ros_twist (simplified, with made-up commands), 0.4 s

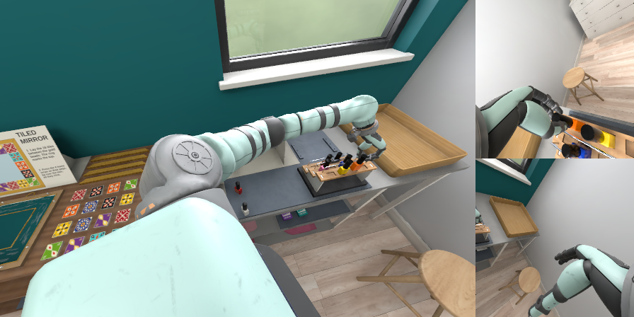R 494 -200 558, 0 0 -100, 100 0 0, 81, tips 13 -10 103, 18 89 104, 3 90 105. L 637 177 205, 1 2 -100, -61 80 1, 11, tips 13 -27 105, 19 -51 105, 3 -50 105. Base. Head 60 48. Camera 66 68 673, 29 58 -76, 86 -50 -6

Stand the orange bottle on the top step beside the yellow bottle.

right_twist: {linear: {x: 0.000, y: -0.001, z: 0.000}, angular: {x: 0.00, y: 0.00, z: 0.00}}
right_gripper: {position: 0.081}
right_thumb: {thumb_x: 0.000, thumb_y: 0.000, thumb_z: 0.000}
right_index: {index_x: 0.000, index_y: 0.000, index_z: 0.000}
right_middle: {middle_x: 0.000, middle_y: 0.000, middle_z: 0.000}
left_twist: {linear: {x: 0.001, y: 0.002, z: -0.004}, angular: {x: 0.01, y: -0.02, z: 0.00}}
left_gripper: {position: 0.000}
left_thumb: {thumb_x: 0.000, thumb_y: 0.000, thumb_z: 0.000}
left_index: {index_x: 0.000, index_y: 0.000, index_z: 0.000}
left_middle: {middle_x: 0.000, middle_y: 0.000, middle_z: 0.000}
cmd_vel: {linear: {x: 0.000, y: 0.000}, angular: {z: 0.000}}
head: {pan: 0.00, tilt: 0.00}
